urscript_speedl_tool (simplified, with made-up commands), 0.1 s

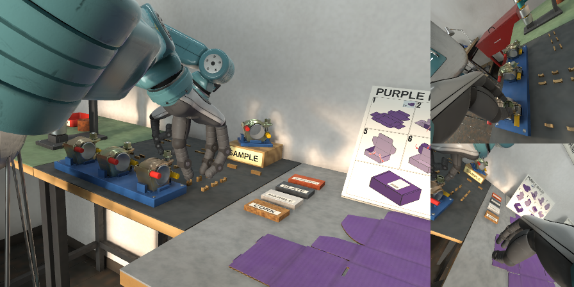R -18 188 548, 0 100 1, 82 -1 58, 16, tips 15 31 124, 21 62 125, 4 63 125. L -99 233 812, 0 100 0, 100 0 4, 7, tips 16 -31 124, 16 -61 126, 7 -45 63. Base. Camera 335, 1 25 97, 100 -6 0

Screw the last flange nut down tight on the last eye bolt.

right: speedl(in_tool([0.000, 0.000, 0.000, 0.00, 0.00, 0.00]), a=5)
right: rq_move(211)
right: set_thumb([0.000, 0.000, 0.000])
right: set_index([0.000, 0.000, 0.000])
right: set_middle([0.000, 0.000, 0.000])
left: speedl(in_tool([0.000, 0.000, 0.000, 0.02, 0.01, -1.36]), a=5)
left: rq_move(229)
left: set_thumb([0.000, 0.000, 0.000])
left: set_index([0.000, -0.015, 0.000])
left: set_middle([0.000, 0.000, 0.000])
set_base([0.000, 0.000, 0.00])
